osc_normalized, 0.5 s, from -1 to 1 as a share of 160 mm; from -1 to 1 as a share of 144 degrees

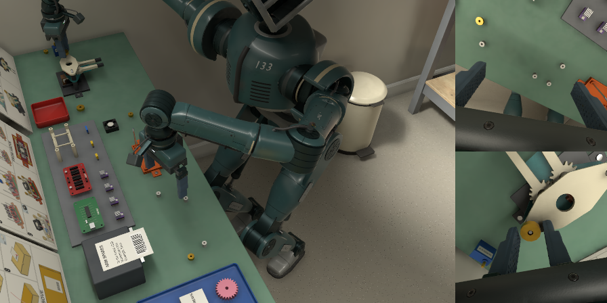R 384 -585 913, 0 0 -100, 69 73 -1, 31. L 508 134 992, 0 0 -100, 0 -100 0, 110. Base. Camera 907 759 1839, -48 -50 -72, -74 68 2

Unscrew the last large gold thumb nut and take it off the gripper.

[0.001, 0.011, -0.011, 0.000, 0.000, -0.341, 0.44, 0.000, 0.000, 0.000, 0.000, 0.000, 0.000, -1.00, 0.000, 0.000, 0.000]
